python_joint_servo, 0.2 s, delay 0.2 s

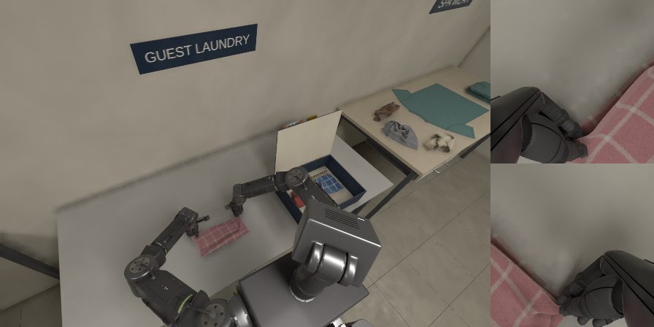R joints 79 15 -121 71 84 -51 60, 511 -61 23, -51 -3 -86, 86 5 -51, 0, tips 12 37 105, 20 42 106, 3 44 107, -11 39 102, -23 40 92. L joints 64 36 -94 81 65 -63 49, 501 167 23, -50 2 -87, -86 4 50, 0, tips 12 -31 105, 18 -43 106, 4 -42 106, -10 -38 102, -24 -40 92. Torso joints 804. Base. Camera 29 197 1116, 55 -32 -77, -46 -89 5
right.servo_j([1.386, 0.255, -2.111, 1.238, 1.461, -0.894, 1.040])
right.gripper.move(0.000)
right.move_thumb(0.012, 0.037, 0.105)
right.move_index(0.020, 0.042, 0.106)
right.move_middle(0.003, 0.044, 0.107)
right.move_ring(-0.011, 0.039, 0.102)
right.move_little(-0.023, 0.040, 0.092)
left.servo_j([1.112, 0.622, -1.639, 1.409, 1.137, -1.102, 0.859])
left.gripper.move(0.000)
left.move_thumb(0.012, -0.031, 0.105)
left.move_index(0.018, -0.043, 0.106)
left.move_middle(0.004, -0.042, 0.106)
left.move_ring(-0.010, -0.038, 0.102)
left.move_little(-0.024, -0.040, 0.092)
torso.move(0.804)
base.move(0.000, 0.000, 0.000)

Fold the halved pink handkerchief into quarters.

right.servo_j([1.387, 0.259, -2.117, 1.243, 1.441, -0.881, 1.055])
right.move_thumb(0.014, 0.048, 0.101)
right.move_index(0.017, 0.035, 0.103)
right.move_middle(0.003, 0.039, 0.104)
right.move_little(-0.023, 0.041, 0.092)
left.servo_j([1.109, 0.627, -1.642, 1.421, 1.108, -1.087, 0.878])
left.move_thumb(0.013, -0.045, 0.101)
left.move_index(0.017, -0.035, 0.103)
left.move_middle(0.004, -0.038, 0.104)
left.move_ring(-0.010, -0.040, 0.102)
left.move_little(-0.023, -0.040, 0.092)
